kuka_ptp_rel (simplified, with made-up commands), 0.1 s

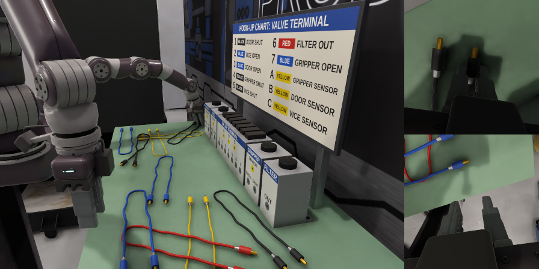R joints 52 8 17 120 0 35 -42, 250 -431 165, 0 0 -100, -18 -98 0, 30. L joints 22 79 1 39 -5 41 34, 660 442 20, 30 18 -94, 78 -62 13, 15. Torso joints 733. Base. Camera 345 -841 448, 23 91 -35, 97 -25 -1

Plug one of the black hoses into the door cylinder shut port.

L: PTP_REL {A1 -0.03, A2 0.22, A3 -0.32, A4 -0.39, A5 0.03, A6 0.48, A7 -0.02}
L: GRIP(0.0)
